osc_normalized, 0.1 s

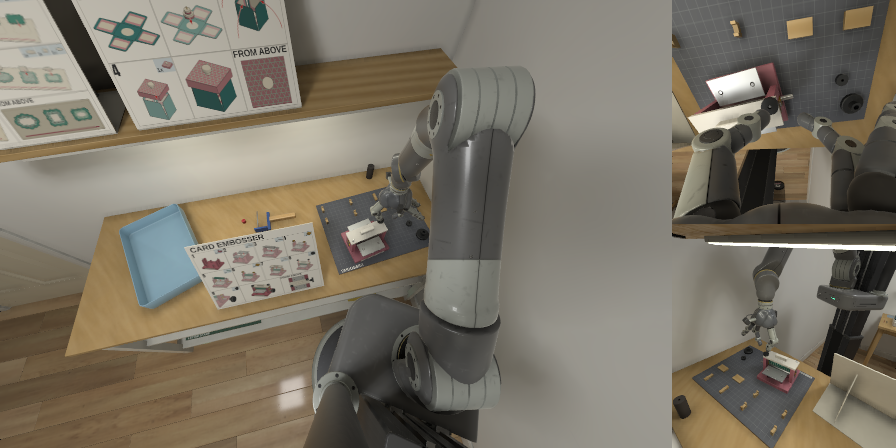R 537 157 166, 0 1 -100, 46 -89 -1, 37, tips 0 -31 176, 30 125 157, 0 29 178, -30 124 157. Base. Head 20 61. Camera 2 180 979, 46 17 -87, 35 -94 0

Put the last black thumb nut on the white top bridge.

[0.020, -0.073, -0.007, -0.001, -0.001, 0.268, 0.52, 0.000, 0.000, 0.000, 0.000, 0.000, 0.000, 0.000, 0.000, 0.000, 0.000, 0.000, 0.000, 0.000, 0.000, 0.000, 0.000, 0.000]
